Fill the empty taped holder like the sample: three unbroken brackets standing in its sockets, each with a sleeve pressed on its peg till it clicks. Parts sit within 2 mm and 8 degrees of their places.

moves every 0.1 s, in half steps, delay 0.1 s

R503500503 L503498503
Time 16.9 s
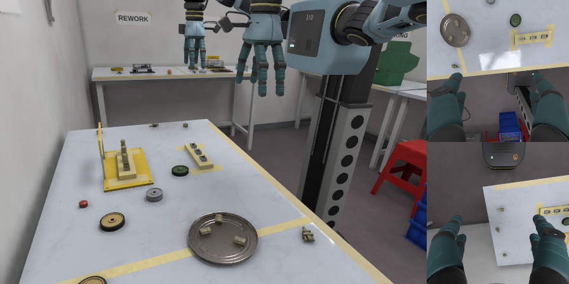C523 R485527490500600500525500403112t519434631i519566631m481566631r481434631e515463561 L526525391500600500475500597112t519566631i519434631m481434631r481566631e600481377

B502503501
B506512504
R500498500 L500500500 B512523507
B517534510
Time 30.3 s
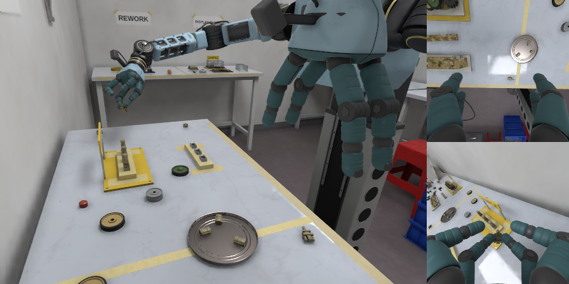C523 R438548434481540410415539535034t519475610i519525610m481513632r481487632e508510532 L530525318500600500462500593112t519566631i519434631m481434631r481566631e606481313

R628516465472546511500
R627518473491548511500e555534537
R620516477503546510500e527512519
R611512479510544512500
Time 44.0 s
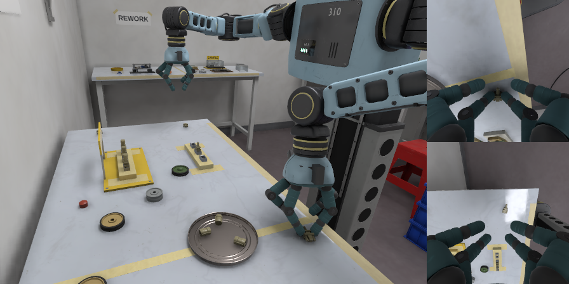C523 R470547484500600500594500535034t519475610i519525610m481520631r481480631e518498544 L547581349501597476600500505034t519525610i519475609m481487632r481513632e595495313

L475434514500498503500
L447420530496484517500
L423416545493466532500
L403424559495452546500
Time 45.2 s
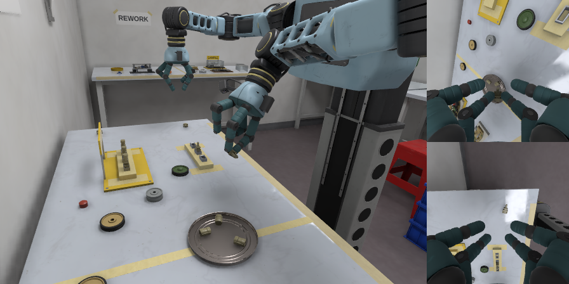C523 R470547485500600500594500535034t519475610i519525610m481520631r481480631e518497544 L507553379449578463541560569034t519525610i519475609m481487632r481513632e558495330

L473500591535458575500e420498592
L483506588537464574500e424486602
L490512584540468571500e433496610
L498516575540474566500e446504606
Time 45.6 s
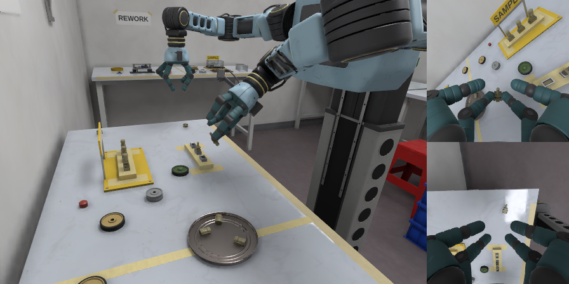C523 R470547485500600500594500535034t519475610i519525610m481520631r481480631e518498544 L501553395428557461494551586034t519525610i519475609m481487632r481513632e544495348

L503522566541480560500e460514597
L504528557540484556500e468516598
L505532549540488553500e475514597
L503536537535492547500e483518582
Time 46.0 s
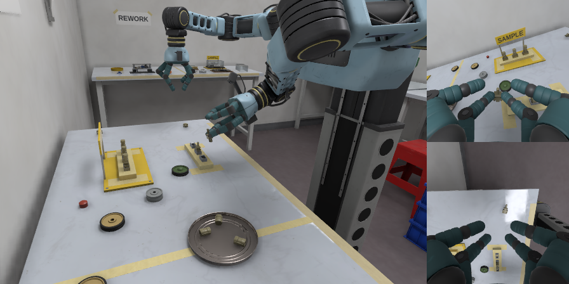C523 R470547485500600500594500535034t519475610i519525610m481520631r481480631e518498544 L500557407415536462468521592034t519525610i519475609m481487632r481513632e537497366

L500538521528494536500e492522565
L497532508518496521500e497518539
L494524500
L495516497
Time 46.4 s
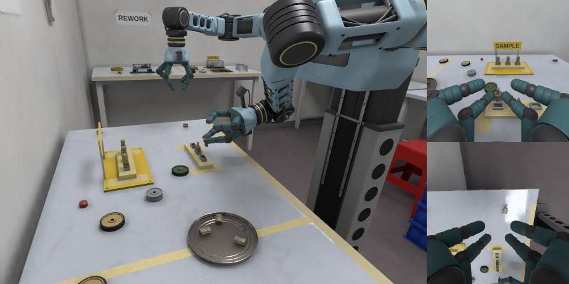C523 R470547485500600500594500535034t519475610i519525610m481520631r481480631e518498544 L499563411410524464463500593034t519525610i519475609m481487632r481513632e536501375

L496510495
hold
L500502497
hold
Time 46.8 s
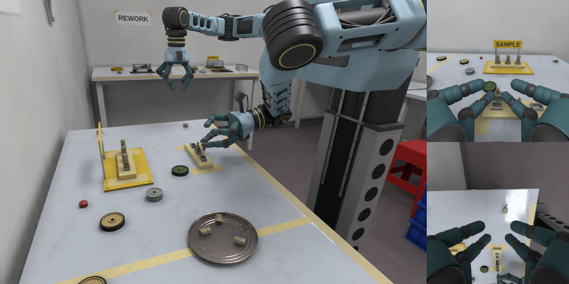C523 R470547485500600500594500535034t519475610i519525610m481520631r481480631e518498544 L498565411410524464463499593034t519525610i519475609m481487632r481513632e536501375

hold
hold
L504510499
L504520499499500498500
L504522499
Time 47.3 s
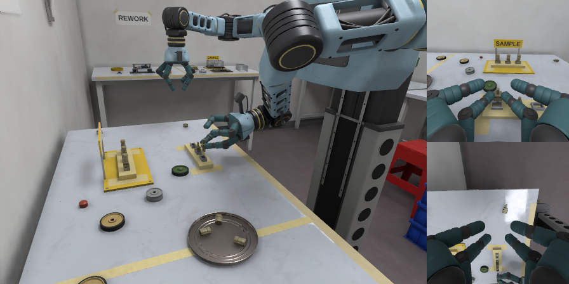C523 R470547485500600500594500535034t519475610i519525610m481520631r481480631e518498544 L499567411410524464463500593034t519525610i519475609m481487632r481513632e536502375

L504518499
L503512497
L500508497
L497506497
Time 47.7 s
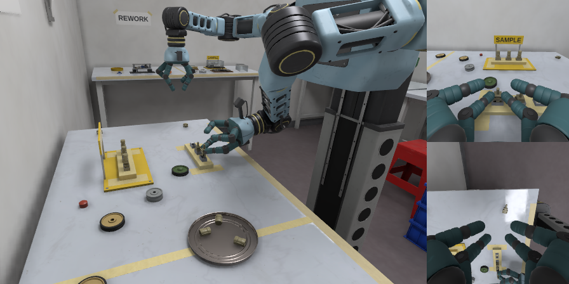C523 R470547485500600500594500535034t519475610i519525610m481520631r481480631e518498544 L499570411410524464463500593034t519525610i519475609m481487632r481513632e537504376

hold
L500504497
L502504499
L503506500
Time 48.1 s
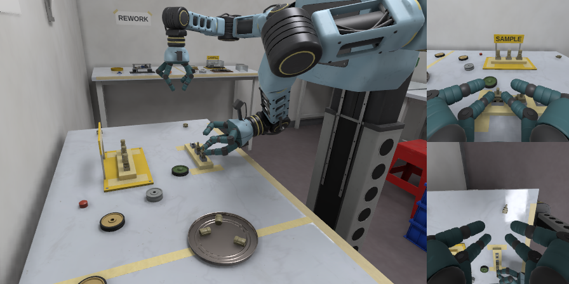C523 R470547485500600500594500535034t519475610i519525610m481520631r481480631e518498544 L498571410410524464463500593034t519525610i519475609m481487632r481513632e537505376

L503508500
L503508500
L503506500
hold
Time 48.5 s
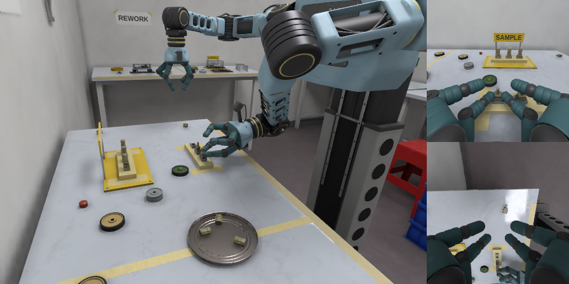C523 R470547485500600500594500535034t519475610i519525610m481520631r481480631e518498544 L498572411410524464463500593034t519525610i519475609m481487632r481513632e537506377

hold
L502500499
hold
hold
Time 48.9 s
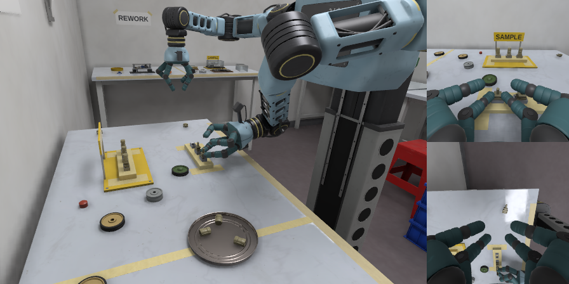C523 R470547485500600500594500535034t519475610i519525610m481520631r481480631e518498544 L498572411410524464463500593034t519525610i519475609m481487632r481513632e537506377

Lm500495499r500505499
Lm500496499r500504499
Lm500496499r500504499
Lm500494500r500506500
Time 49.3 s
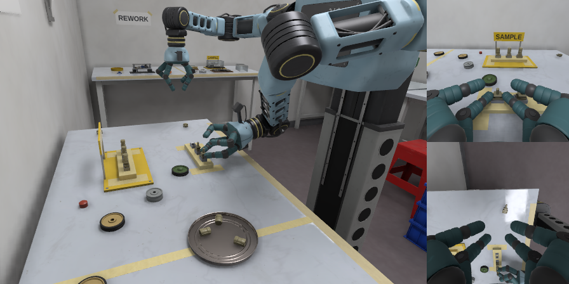C523 R470547485500600500594500535034t519475610i519525610m481520631r481480631e518498544 L498572411410525464463500593034t519525610i519475609m481484631r481516631e537506377

Lm500496500r500504500
Lm500498500r500502500
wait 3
R507502502494504500500 L517484504
R512510508490510498500 L525466505
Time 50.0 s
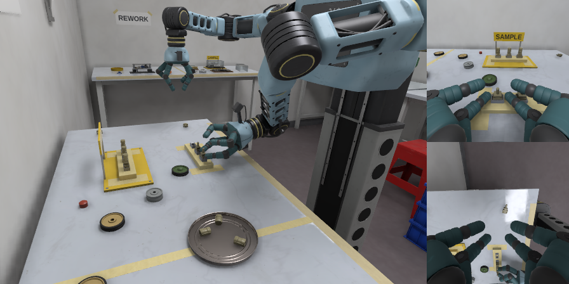C523 R470547485500600499594500535034t519475610i519525610m481520631r481480631e518498545 L498572411410524464463500593034t519525610i519475609m481480631r481520631e537506377

R517530514485514497500 L519450494502500499500
R522552520480518496500 L500442469506498498500e495438470
R525576523478520495500e530484519 L473440431519494494500e500392448
R528592524476520494500 L453440398535490489500e517370409
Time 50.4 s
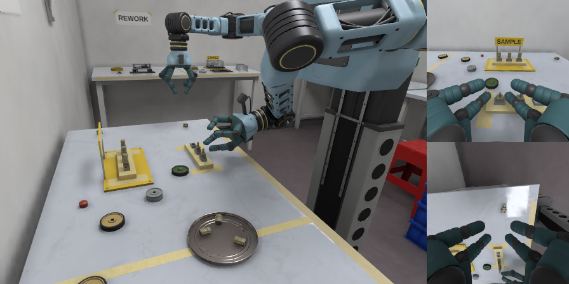C523 R473554487502599489597501526034t519475610i519525610m481520631r481480631e525495549 L500564408410527464462498593034t519525610i519475609m481480631r481520631e536495371

R524590519480518496500 L445444376545486485500e543380371
R519576513485514497500 L444448366550482481500e572412344
R511556507490508498500 L450454361553478482500e595438340
R507538505 L457458358556474479500e611452356
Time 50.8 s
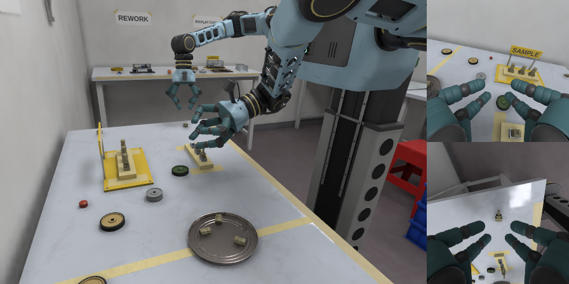C523 R476570490503597478599500516034t519475610i519525610m481520631r481480631e529494552 L490555386417545466453478586034t519525610i519475609m481480631r481520631e547477346

R504520502 L473462355559470476500e625470370
R503508500 L490466353560464475500e634498380
L519470355560458472500e637522396
L544476357561454469500e634534417
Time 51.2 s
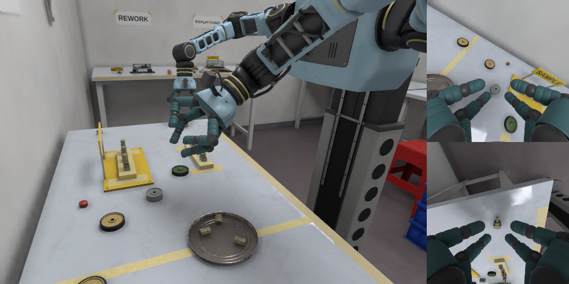C523 R477574491504597476599500515034t519475610i519525610m481520631r481480631e529494552 L486549360432568472433459562034t519525610i519475609m481480631r481520631e570475324

L573482370558448466500
R503498500 L597488386554446465500
L617492406548444464500
L630498421541444462500
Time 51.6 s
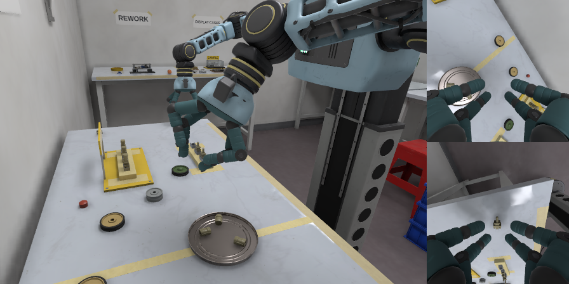C523 R477573490504597476599500515034t519475610i519525610m481520631r481480631e529494552 L499546338456588482411460522034t519525610i519475609m481480631r481520631e593480314

L636500434536444459500
L636502444532444457500
L624504457526448460500
L602504468520454462500
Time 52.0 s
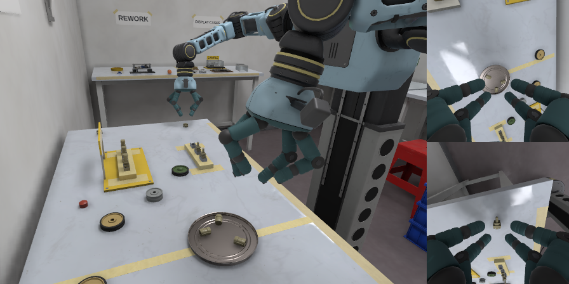C523 R477573490504597476599500515034t519475610i519525610m481520631r481480631e529494552 L523546326481598493404480483034t519525610i519475609m481480631r481520631e609485313

L568502481514464470500
L539502490509474477500
L519502497503484485500
hold
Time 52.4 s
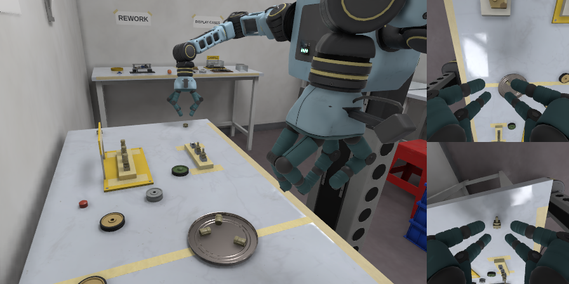C523 R477573490504597476599500515034t519475610i519525610m481520631r481480631e529494552 L535547323498600501408498462034t519525610i519475609m481480631r481520631e611486313

hold
hold
hold
R498514501
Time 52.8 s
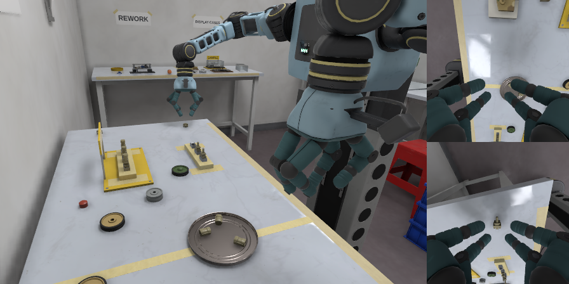C523 R477573490504597476599500515034t519475610i519525610m481520631r481480631e529494552 L535547323500600500408500460034t519525610i519475609m481480631r481520631e611486313

R497528503
R498536501
R501534502
R501528502
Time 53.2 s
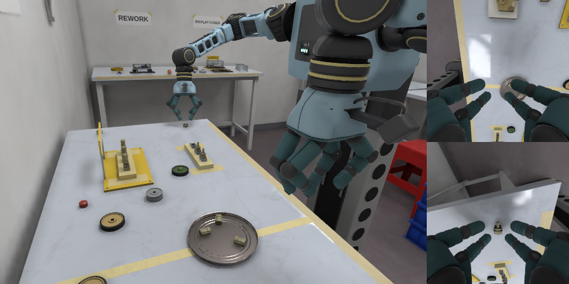C523 R476579491504597476599500515034t519475610i519525610m481520631r481480631e527496551 L535547323500600500408500460034t519525610i519475609m481480631r481520631e611486313

R503522500
R502514499
R503508500
R501504502
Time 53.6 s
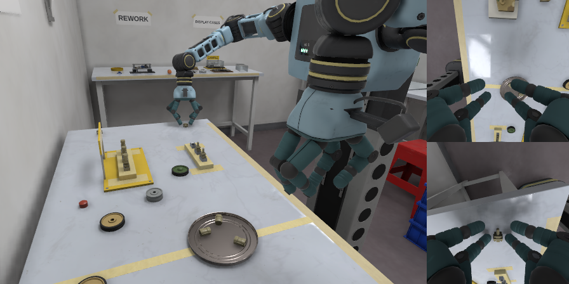C523 R476582490504597476599500515034t519475610i519525610m481520631r481480631e526497550 L535547323500600500408500460034t519525610i519475609m481480631r481520631e611486313

hold
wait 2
Rm500496501r500504501
hold
Rm500496501r500505501
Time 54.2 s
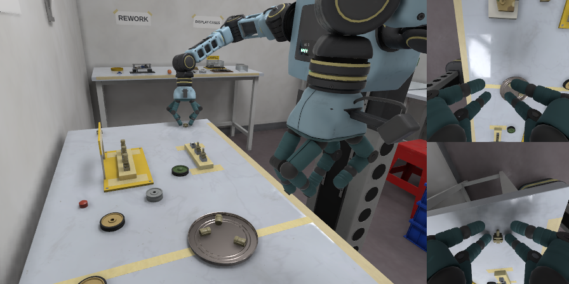C523 R476583491504597476599500515034t519475610i519525610m481518631r481482632e526497550 L535547323500600500408500460034t519525610i519475609m481480631r481520631e611486313

Rm500494500r500506500
Rm500494499r500505499
Rr500504499
Rm500494499r500505499
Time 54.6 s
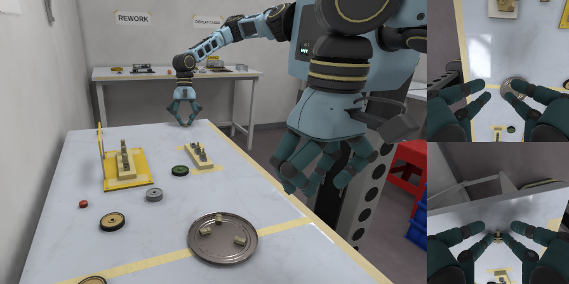C523 R476583491504597476599500515034t519475610i519525610m481514632r481486632e526497550 L535547323500600500408500460034t519525610i519475609m481480631r481520631e611486313

Rm500493498r500508498
Rm500492498r500509497
Rm500492497r500510496
Rm500491497
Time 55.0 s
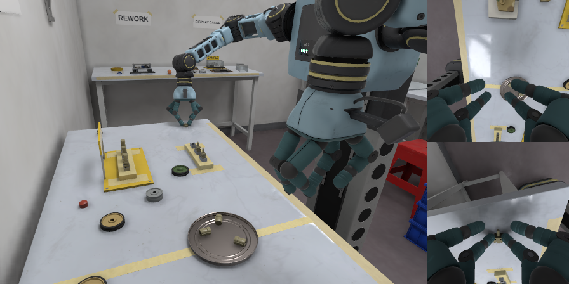C523 R476583491504597476599500515034t519475610i519525610m481514632r481487632e526497550 L535547323500600500408500460034t519525610i519475609m481480631r481520631e611486313

Rm500490496
hold
hold
R499488498
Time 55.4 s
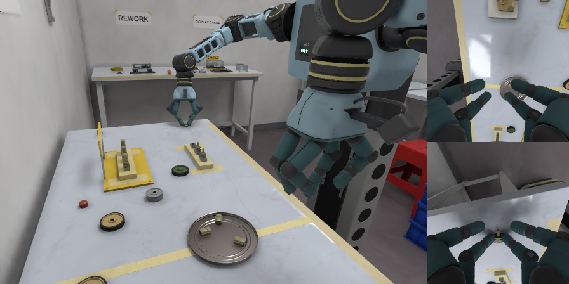C523 R476583491504597476599500515034t519475610i519525610m481513632r481487632e526497550 L535547323500600500408500460034t519525610i519475609m481480631r481520631e611486313

R495474494
R480458483
R460446468498500501500
R432440448498492510500
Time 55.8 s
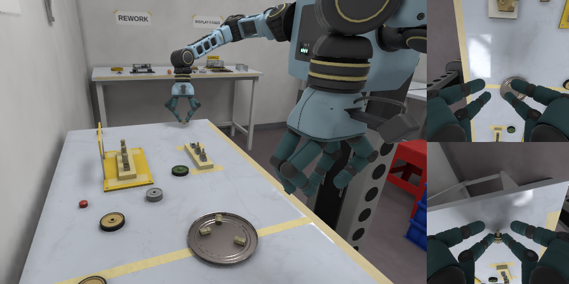C523 R473576488503597476599500515034t519475610i519525610m481513632r481487632e525498549 L535547323500600500408500460034t519525610i519475609m481480631r481520631e611486313

R409436430496482520500
R396440418495474528500e436530447
R394444412494470534500e434528438
R394448406496466538500e434520432
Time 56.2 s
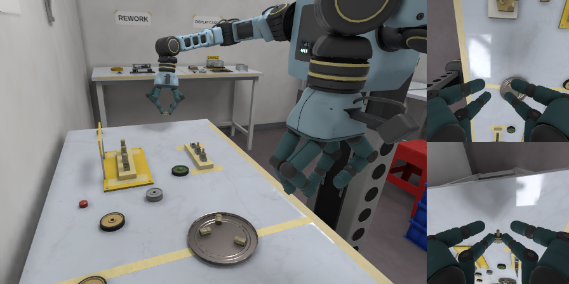C523 R455566474494596473595514528034t519475610i519525610m481513632r481487632e514503541 L535547323500600500408500460034t519525610i519475609m481480631r481520631e611486313

R396452402497464542500
R400454398497458549500
R409456393501454557500
R430458394506450566500
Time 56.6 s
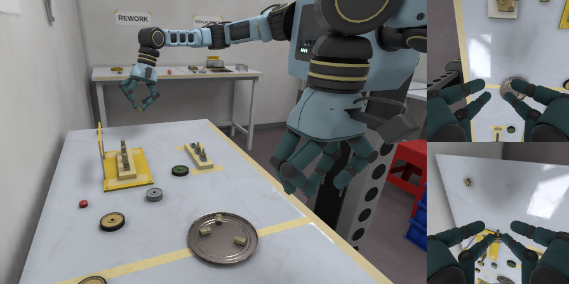C523 R436558456475591468577539550034t519475610i519525610m481513632r481487632e504507528 L535547323500600500408500460034t519525610i519475609m481480631r481520631e611486313

R457462397513448573500
R500470408518446577500
R539478422522448578500
R580490440526452577500
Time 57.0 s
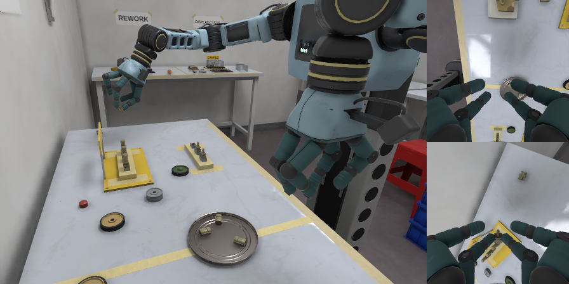C523 R432552439448578465534557575034t519475610i519525610m481513632r481487632e502508524 L535547323500600500408500460034t519525610i519475609m481480631r481520631e611486313

R610500456529456575500
R633508471530462569500
R648514482532468565500
R653520491533474561500
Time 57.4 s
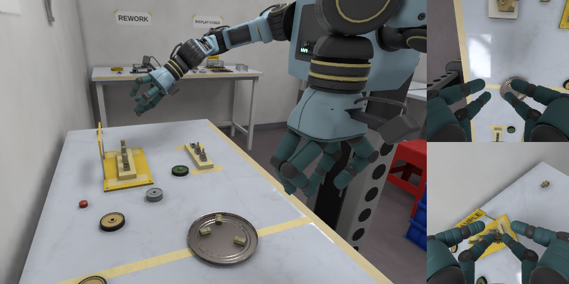C523 R453552433427556462490546588034t519475610i519525610m481513632r481487632e506512528 L535547323500600500408500460034t519525610i519475609m481480631r481520631e611486313

R655524497534478558500
R653532501535484557500
R647538503534486555500
R620544503532490549500
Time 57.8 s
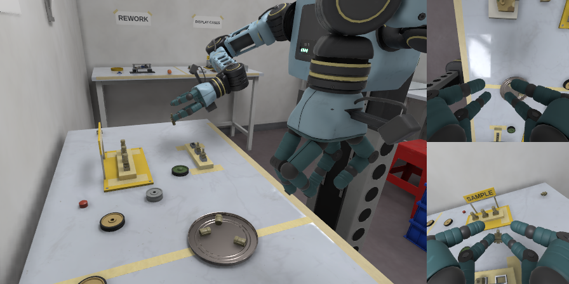C523 R480557432414536463467518593034t519475610i519525610m481513632r481487632e510523526 L535547323500600500408500460034t519525610i519475609m481480631r481520631e611486313

R585546501528494539500
R544540499519498526500
R514528498
R499518498
